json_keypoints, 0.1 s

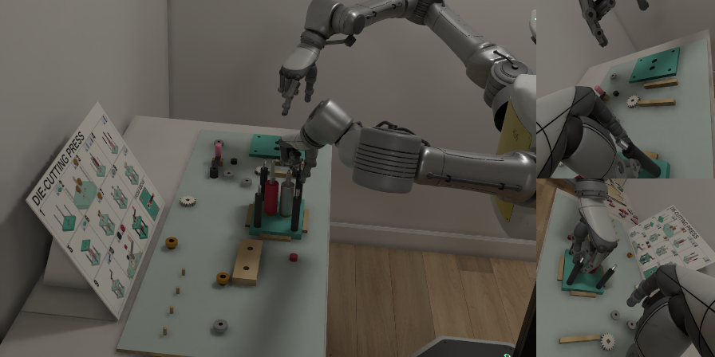R 604 -228 204, 1 0 -100, 55 84 1, 60, tips 10 0 134, 17 104 136, 6 47 80, -11 44 71. L 584 -42 107, 0 -6 -100, -64 77 -4, 6, tips 16 -35 134, 17 -65 136, 7 -49 68, -11 -46 60. Base. Camera 561 1412 958, 6 -86 -51, -99 -10 5
{"right": {"points": [603.5, -228.1, 323.7, 582.4, -261.1, 203.4, 626.1, -194.5, 203.9], "thumb": [10.3, -0.2, 134.1], "index": [16.6, 104.3, 135.6], "middle": [6.4, 47.1, 80.0], "ring": [-10.9, 43.7, 71.3]}, "left": {"points": [584.7, -34.9, 226.5, 575.9, -31.7, 106.2, 592.6, -51.7, 107.2], "thumb": [15.9, -34.6, 134.0], "index": [17.1, -65.1, 135.8], "middle": [7.4, -48.5, 67.9], "ring": [-10.9, -46.3, 60.2]}, "base": [0.0, 0.0, 0.000]}

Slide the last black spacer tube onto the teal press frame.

{"right": {"points": [617.0, -259.3, 282.4, 603.8, -288.1, 161.9, 631.1, -227.4, 162.9], "thumb": [12.3, 9.8, 134.1], "index": [16.6, 94.3, 135.6], "middle": [6.4, 47.1, 79.9], "ring": [-10.9, 43.7, 71.4]}, "left": {"points": [584.8, -35.6, 227.6, 575.6, -32.1, 107.3, 592.9, -52.7, 108.3], "thumb": [15.9, -33.6, 134.0], "index": [17.1, -66.1, 135.8], "middle": [7.4, -48.5, 67.2], "ring": [-10.9, -46.3, 59.6]}, "base": [-0.2, -0.2, 0.000]}
